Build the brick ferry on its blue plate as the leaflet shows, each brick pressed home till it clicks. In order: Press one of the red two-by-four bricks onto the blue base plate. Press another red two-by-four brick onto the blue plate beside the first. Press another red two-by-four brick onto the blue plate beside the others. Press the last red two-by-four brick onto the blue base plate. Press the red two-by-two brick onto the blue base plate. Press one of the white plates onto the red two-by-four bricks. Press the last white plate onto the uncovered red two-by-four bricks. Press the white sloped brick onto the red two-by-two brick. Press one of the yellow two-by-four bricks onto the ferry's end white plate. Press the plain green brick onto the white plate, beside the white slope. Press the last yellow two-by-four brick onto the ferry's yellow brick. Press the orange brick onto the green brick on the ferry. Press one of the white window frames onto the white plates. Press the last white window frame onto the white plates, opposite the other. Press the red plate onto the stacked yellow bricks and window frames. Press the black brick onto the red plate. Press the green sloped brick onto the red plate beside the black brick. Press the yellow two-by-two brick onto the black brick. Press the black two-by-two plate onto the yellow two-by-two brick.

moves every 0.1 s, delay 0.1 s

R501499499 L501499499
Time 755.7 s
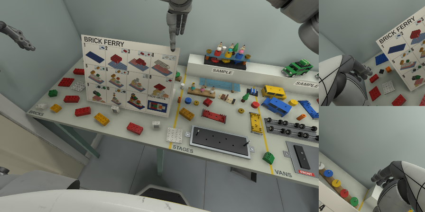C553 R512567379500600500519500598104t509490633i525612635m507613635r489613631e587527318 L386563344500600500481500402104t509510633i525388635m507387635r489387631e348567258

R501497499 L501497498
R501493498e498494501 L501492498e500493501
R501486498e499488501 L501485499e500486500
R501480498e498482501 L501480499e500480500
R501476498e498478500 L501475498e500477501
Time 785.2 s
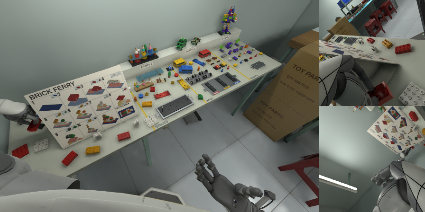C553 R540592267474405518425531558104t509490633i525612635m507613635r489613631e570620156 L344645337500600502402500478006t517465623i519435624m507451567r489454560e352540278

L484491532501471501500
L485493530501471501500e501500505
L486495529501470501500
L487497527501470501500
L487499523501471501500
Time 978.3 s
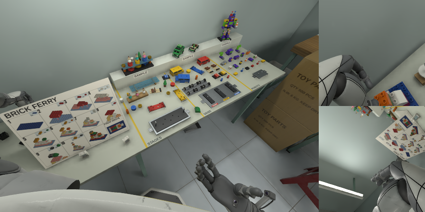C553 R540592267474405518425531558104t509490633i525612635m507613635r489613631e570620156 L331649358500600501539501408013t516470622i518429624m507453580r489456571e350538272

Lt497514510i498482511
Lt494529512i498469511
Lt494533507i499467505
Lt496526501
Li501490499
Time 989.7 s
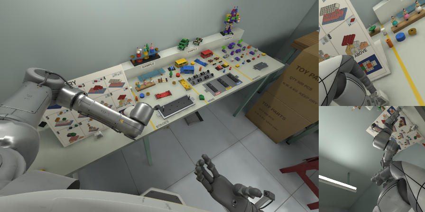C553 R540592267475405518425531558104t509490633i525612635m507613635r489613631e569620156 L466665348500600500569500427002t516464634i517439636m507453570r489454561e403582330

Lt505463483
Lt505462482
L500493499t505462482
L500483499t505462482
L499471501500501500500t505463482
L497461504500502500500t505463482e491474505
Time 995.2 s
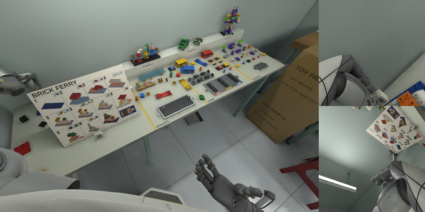C553 R540592267474405518425531558104t509490633i525612635m507613635r489613631e570620156 L329645387500600500534500406002t516464634i517439636m507452568r489454561e357545293

L501510497502498501500t504463483
L501511498t504463483
L501511499501500500500t504463483
L501511499t504463483
L500511498t504463483
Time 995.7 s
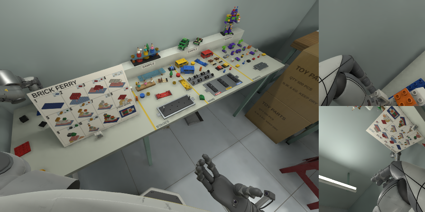C553 R540592267474405518425531558104t509490633i525612635m507613635r489613631e570620156 L329653386499600502536503407002t516464634i517439636m507452568r489454561e356553291

L500509499t504463483
L501506499t504463483
L501504499t504463483
L501503499t504463483
L501504499t504463483
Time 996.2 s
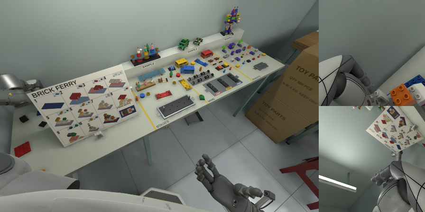C553 R540592267475405517425531558104t509490633i525612635m507613635r489613631e570620156 L329656387499600503536503407002t516464634i517439636m507452568r489454561e357556291

L501507499t504463483
L501509499t504463483
L500509499t504463483
Lt504463483
Lt504463483
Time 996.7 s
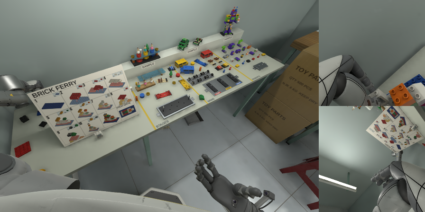C553 R540592267475405517425531559104t509490633i525612635m507613635r489613631e569620157 L328657387499600503536503407002t516464634i517439636m507452568r489454561e356558292

Lt504463483
L501507499t504463483
L501504499t504463483
L501501499t504463483
L500496501500499500500t503469484i506529483
Lt503469484
L502496500t503469484
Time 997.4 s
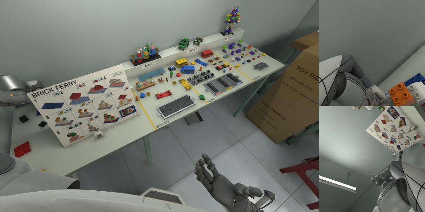C553 R540592267474405518425531558104t509490633i525612635m507613635r489613631e570620156 L329658386499600502537503407000t517458632i518446633m507452568r489454561e357557291

Lt503469484
L500499500t503469485
L500500500t503469485
L501500499t503469485
L502500497t503469485
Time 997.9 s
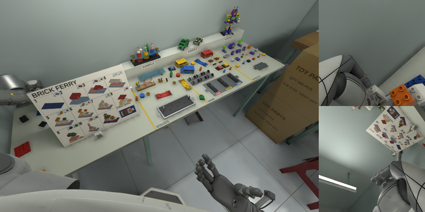C553 R540592267474405518425531558104t509490633i525612635m507613635r489613631e570620156 L329658387499600502537503407000t517457632i519445634m507452568r489454561e357557292

L502502497t503469485
L501505498t503469484
Lt503469484
Lt503469484
Lt503469484
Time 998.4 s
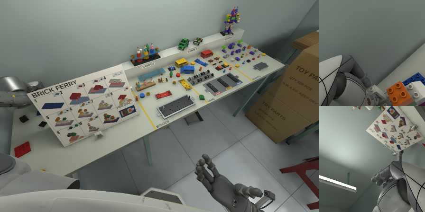C553 R540592267474405518425531558104t509490633i525612635m507613635r489613631e570620156 L329660387499600502537503407000t517457632i519445634m507452568r489454561e357559292

Lt503469484
Lt503469484
L501499499t503469484
Lt503469484
L501500499t503469484
L501500498500498500500t503469484
L502500496500495500500t503469484
